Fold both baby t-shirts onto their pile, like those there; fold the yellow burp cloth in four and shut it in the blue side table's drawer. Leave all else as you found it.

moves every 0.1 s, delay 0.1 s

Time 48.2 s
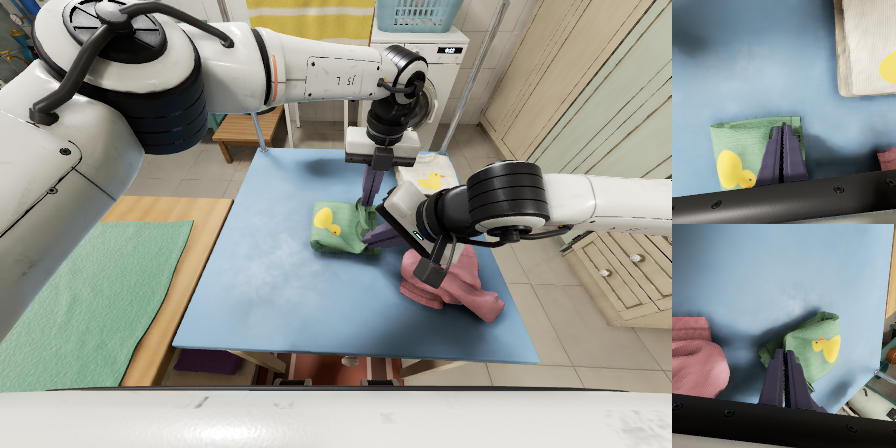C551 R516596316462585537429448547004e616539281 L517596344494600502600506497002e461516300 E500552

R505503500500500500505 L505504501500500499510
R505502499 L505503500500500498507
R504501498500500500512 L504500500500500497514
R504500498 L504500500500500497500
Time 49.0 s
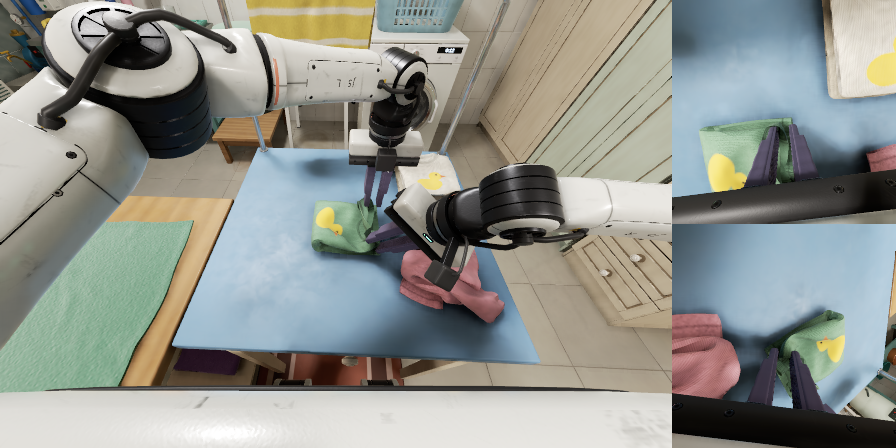C551 R520596315462585537429448547018e620538278 L521597344499600502600501497017e461517300 E500552

R510495496500500500503 L511496501499500495503
R510494496 L510497500500500496500
R510493496500500500503 L510496500500500496500
R508490497499501500500 L507491501500500497500
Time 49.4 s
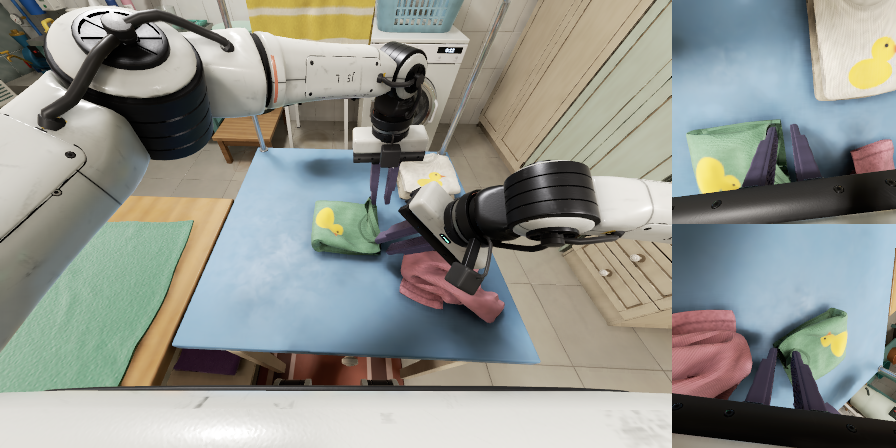C551 R525594313462585537429448547021e624537273 L526595344506600501600494498020e461518300 E500552

R504487498498502500503 L503486501500500498503
R503486498498503500500 L501484501499500499500
R503486499498503500500 L501484502
R503486498497503500500 L502484502
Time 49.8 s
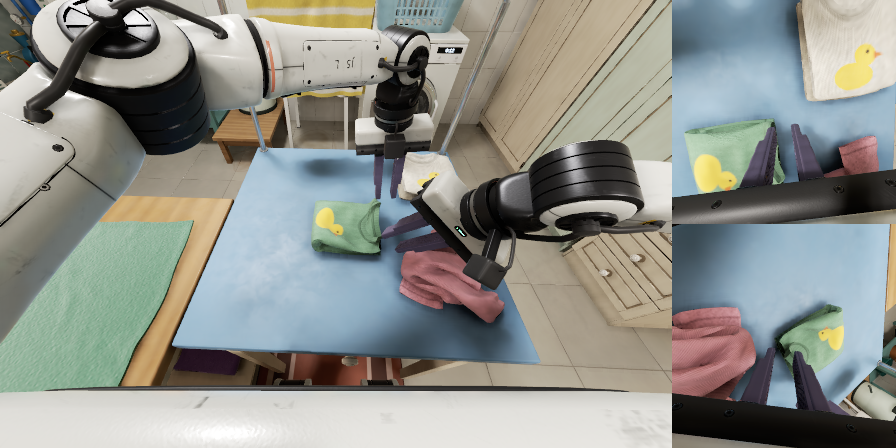C551 R527588312463586536430449550027e625534270 L528590345510600500600490498023e461516300 E500552

R502486499497503500500 L502485501499500499500
R501492499 L501491501
R501497500500501500503
R500500500
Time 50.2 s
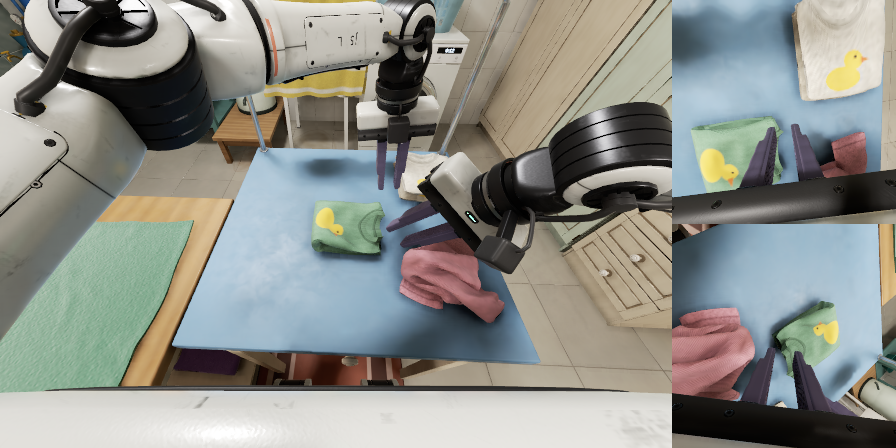C551 R528583312464587534432451554027e625532271 L528584346511599499599489498023e463514299 E500552

hold
hold
hold
hold
